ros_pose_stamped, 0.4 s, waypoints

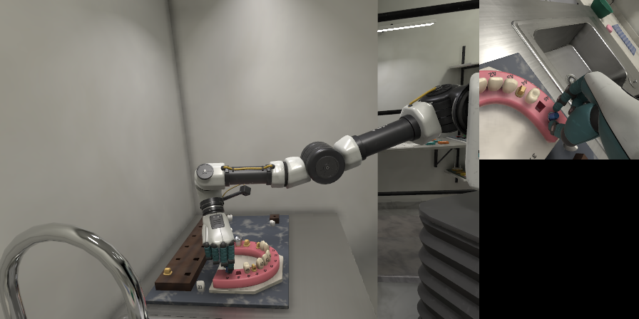R 595 -250 74, 0 2 -100, -3 100 2, 7, tips 13 31 124, 18 61 125, 7 45 70, -10 42 62, -22 41 56. Base. Camera 663 427 486, -18 -96 -19, -98 20 -9
pose: {position: {x: 0.5950, y: -0.2500, z: 0.0735}, orientation: {x: -0.015, y: 1.000, z: 0.009, w: 0.003}}
gripper: {position: 0.0065}
thumb: {thumb_x: 0.0135, thumb_y: 0.0314, thumb_z: 0.1238}
index: {index_x: 0.0181, index_y: 0.0610, index_z: 0.1245}
middle: {middle_x: 0.0068, middle_y: 0.0447, middle_z: 0.0696}
ring: {ring_x: -0.0098, ring_y: 0.0422, ring_z: 0.0621}
little: {little_x: -0.0219, little_y: 0.0405, little_z: 0.0565}
base: {forward: 0.0000, left: 0.0000, turn_left: 0.000}

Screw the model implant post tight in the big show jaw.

pose: {position: {x: 0.5954, y: -0.2498, z: 0.0737}, orientation: {x: -0.015, y: 1.000, z: 0.008, w: 0.003}}
gripper: {position: 0.0000}
thumb: {thumb_x: 0.0091, thumb_y: 0.0439, thumb_z: 0.1229}
index: {index_x: 0.0231, index_y: 0.0496, index_z: 0.1226}
middle: {middle_x: 0.0068, middle_y: 0.0447, middle_z: 0.0688}
ring: {ring_x: -0.0098, ring_y: 0.0422, ring_z: 0.0614}
little: {little_x: -0.0216, little_y: 0.0405, little_z: 0.0565}
base: {forward: 0.0000, left: 0.0001, turn_left: 0.000}
